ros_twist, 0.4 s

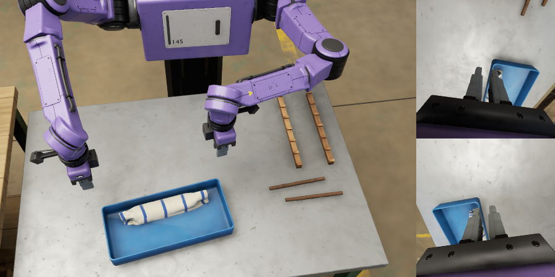R 563 -325 160, 0 0 -100, -98 -18 0, 17. L 496 31 161, 0 0 -100, 98 18 0, 17. Base. Camera 1147 -74 1209, -55 6 -84, 10 100 1

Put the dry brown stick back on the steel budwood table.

right_twist: {linear: {x: 0.000, y: 0.000, z: 0.000}, angular: {x: 0.00, y: 0.00, z: 0.00}}
right_gripper: {position: 0.017}
left_twist: {linear: {x: 0.021, y: 0.094, z: -0.033}, angular: {x: 0.00, y: -0.01, z: -0.02}}
left_gripper: {position: 0.046}
cmd_vel: {linear: {x: 0.000, y: 0.000}, angular: {z: 0.000}}
